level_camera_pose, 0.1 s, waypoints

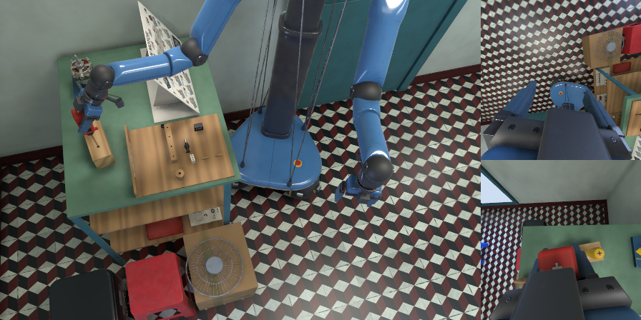R -498 1118 707, -52 82 -24, -42 0 91, 46. L 411 1137 453, 0 100 0, -99 0 15, 94. Base. Camera 1356, 4 89 46, 100 -4 0
R376780427448582476458500591046 L603784363500600500401500515094 B500500500

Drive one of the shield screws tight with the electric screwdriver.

R375779427449583477459500591036
